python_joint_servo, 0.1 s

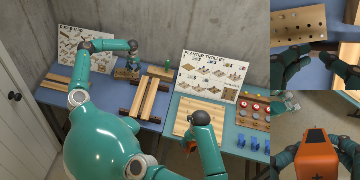R joints 134 102 -89 129 128 -102 84, 256 -302 393, 3 0 -100, 89 -46 3, 35, tips 0 -25 144, 12 27 146, -12 28 146. L joints 90 70 -95 80 -77 71 -34, 522 368 125, 1 0 -100, 51 -86 1, 12, tips 0 15 145, 12 -14 146, -12 -14 147. Torso joints 489. Base. Camera -256 -487 1483, 40 43 -81, 73 -69 -1
right.servo_j([2.345, 1.785, -1.557, 2.250, 2.240, -1.789, 1.459])
right.gripper.move(0.035)
right.move_thumb(0.000, -0.025, 0.144)
right.move_index(0.012, 0.027, 0.146)
right.move_middle(-0.012, 0.028, 0.146)
left.servo_j([1.572, 1.220, -1.654, 1.392, -1.336, 1.245, -0.590])
left.gripper.move(0.012)
left.move_thumb(0.000, 0.015, 0.145)
left.move_index(0.012, -0.014, 0.146)
left.move_middle(-0.012, -0.014, 0.147)
torso.move(0.489)
base.move(0.000, 0.000, 0.000)

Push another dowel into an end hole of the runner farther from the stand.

right.servo_j([2.342, 1.782, -1.558, 2.244, 2.239, -1.790, 1.456])
right.gripper.move(0.020)
right.move_thumb(0.000, 0.009, 0.128)
right.move_index(0.012, -0.003, 0.135)
right.move_middle(-0.012, -0.004, 0.134)
left.servo_j([1.512, 1.307, -1.642, 1.354, -1.324, 1.228, -0.726])
left.gripper.move(0.013)
left.move_index(0.012, -0.015, 0.146)
left.move_middle(-0.012, -0.014, 0.146)
